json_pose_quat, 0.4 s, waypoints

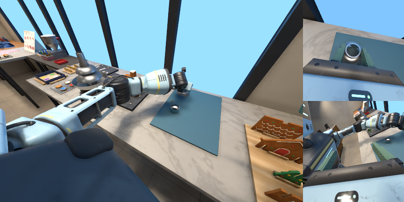R 465 -108 312, -27 94 -18, 93 22 -28, 110. L 813 271 52, 76 11 -64, 13 -99 -1, 47. Base. Camera 204 55 438, 58 50 -64, 65 -76 0
{"right": {"position": [0.465, -0.108, 0.312], "rotation": [0.562, -0.546, -0.541, -0.306], "gripper": 0.110}, "left": {"position": [0.813, 0.271, 0.052], "rotation": [0.032, -0.903, -0.059, -0.425], "gripper": 0.047}, "base": [0.000, 0.000, 0.000]}

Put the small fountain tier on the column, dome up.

{"left": {"position": [0.813, 0.271, 0.057], "rotation": [0.031, -0.903, -0.058, -0.425], "gripper": 0.034}}
